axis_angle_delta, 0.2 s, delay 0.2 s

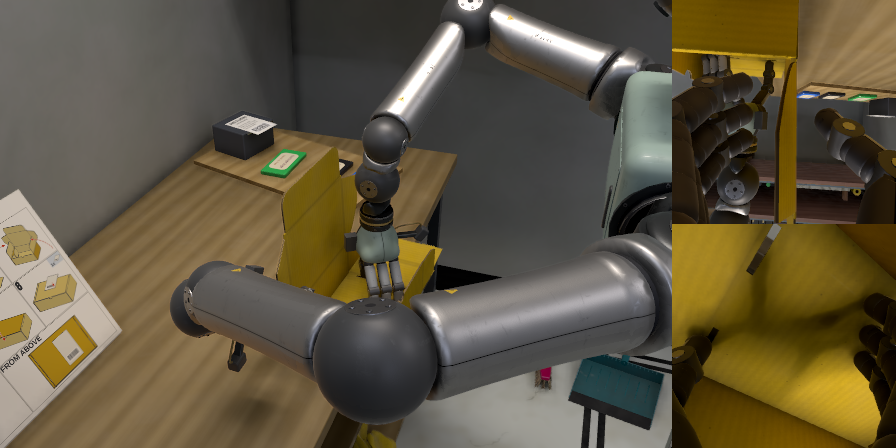R 492 -91 19, 0 1 -100, -58 81 0, 107, tips 0 -63 145, 23 61 146, 0 62 146, -23 61 146. L 578 127 136, -6 -82 -57, 100 -8 1, 44, tips 0 32 145, 23 -30 146, 0 -30 146, -23 -30 146. Base. Camera 201 864 799, 30 -79 -54, -94 -35 -2

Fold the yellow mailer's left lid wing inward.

right position: -0.1 -0.1 -1.2; rotation: -0.95 -0.02 0.31 0.6; gripper: 10.5; thumb: 0.0 0.1 0.1; index: 0.0 -0.1 0.1; middle: 0.0 -0.1 0.1; ring: 0.0 0.0 0.1
left position: -4.7 -3.2 -0.1; rotation: 0.00 0.01 1.00 19.1; gripper: 4.5; thumb: 0.0 0.0 0.0; index: 0.0 0.0 0.0; middle: 0.0 0.0 0.0; ring: 0.0 0.0 0.0
base: 0.0 0.0 0.0
